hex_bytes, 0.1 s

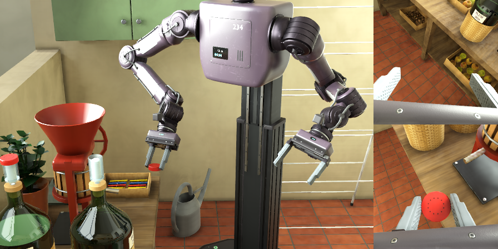R -121 739 1564, -29 68 -67, -92 0 40, 44. L 303 644 1310, -63 62 -47, -68 -15 72, 110. Base. Camera 940, 0 35 94, 100 1 0

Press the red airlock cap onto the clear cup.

8F775D82E800800800AF6800800800800800800000800800800
